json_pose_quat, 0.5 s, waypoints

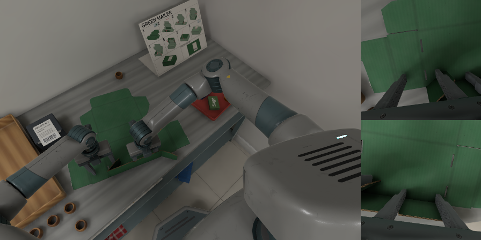R 487 29 15, 3 0 -100, -13 -99 0, 81. L 537 205 21, -10 -3 -99, -13 -99 4, 80. Base. Camera 127 155 961, 41 -34 -85, -54 -84 7
{"right": {"position": [0.487, 0.029, 0.015], "rotation": [0.000, 0.998, -0.065, 0.015], "gripper": 0.081}, "left": {"position": [0.537, 0.205, 0.021], "rotation": [0.019, 0.996, -0.068, -0.049], "gripper": 0.080}, "base": [0.000, 0.000, 0.000]}

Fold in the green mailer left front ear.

{"right": {"position": [0.486, 0.029, 0.008], "rotation": [-0.003, 0.998, -0.065, 0.016], "gripper": 0.080}, "left": {"position": [0.518, 0.192, 0.010], "rotation": [-0.003, 0.997, -0.067, -0.030]}}
